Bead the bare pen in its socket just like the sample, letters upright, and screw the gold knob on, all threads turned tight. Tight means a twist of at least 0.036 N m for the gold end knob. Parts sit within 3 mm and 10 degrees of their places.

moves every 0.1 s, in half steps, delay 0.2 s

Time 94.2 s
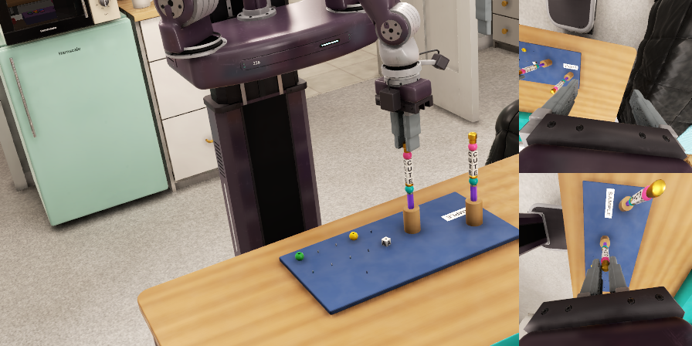C526 R547648560500600500563499423031e508536581 L606610604500600500592499540094e563506632

R499496502
R499482502
R495464505
R481438515
R468420531
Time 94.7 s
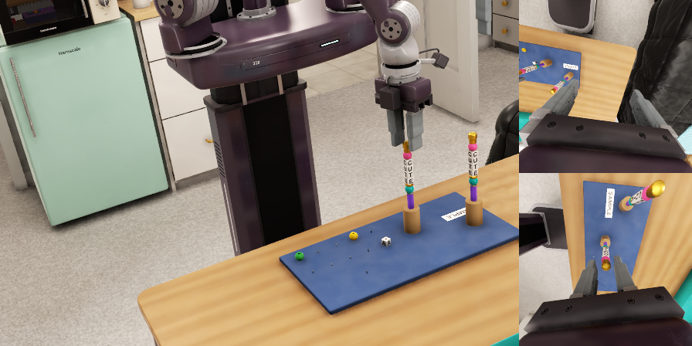C526 R547646560500600500563499423031e507533582 L606610603500600500592500540094e563506632

R450426549
R434442566
R429464569
R435480564
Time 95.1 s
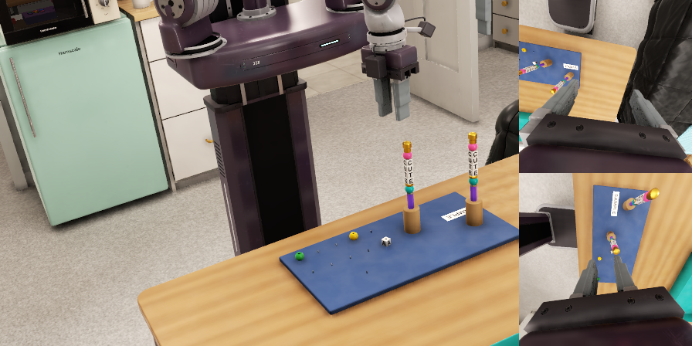C526 R539631568501600499563499423031e496518590 L606610604500600500592500540094e563506632

R453492545
R470498528
R485500514502500501500
hold
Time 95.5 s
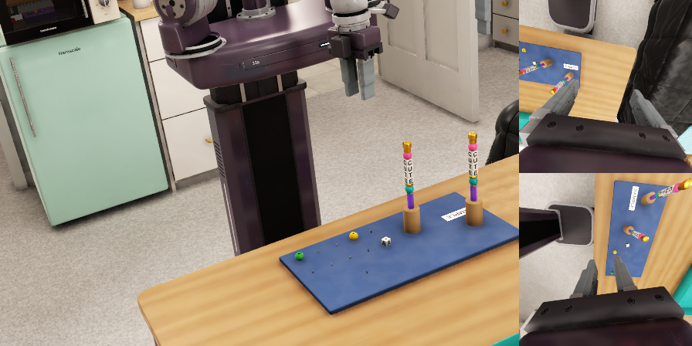C526 R527627580501600499563499423031e490512596 L606610604500600500592500540094e564506632

hold
hold
hold
hold
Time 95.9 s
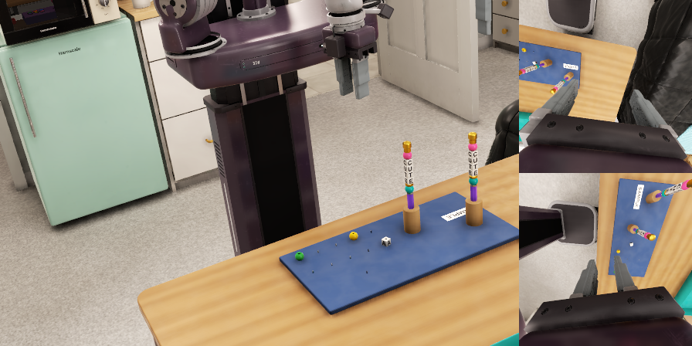C526 R526627581500600500563500423031e489512596 L606610604500600500592500540094e564506632

hold
hold
hold
hold
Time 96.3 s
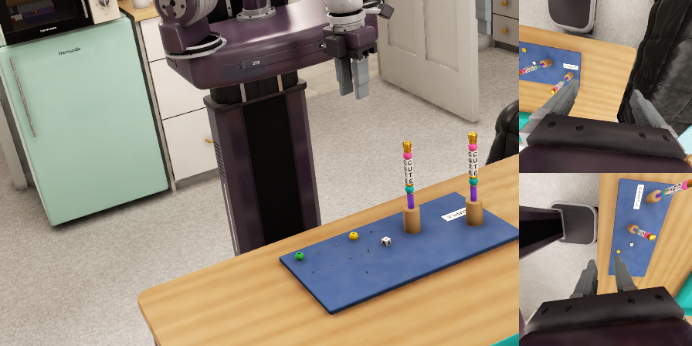C526 R526627581500600500563500423031e489512596 L606610604500600500592499540094e564506632

hold
hold
hold
hold
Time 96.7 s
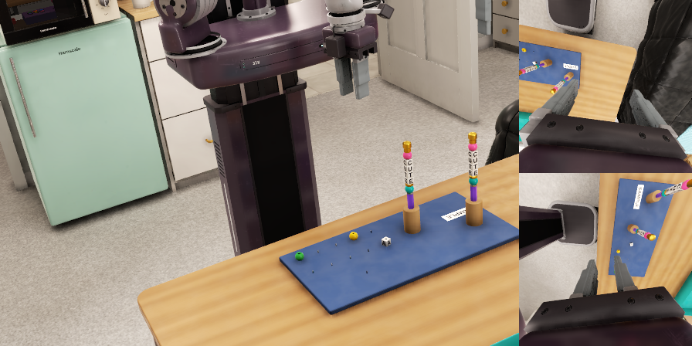C526 R526627581500600500563500423031e489512596 L606610604500600500592499540094e564506632

done
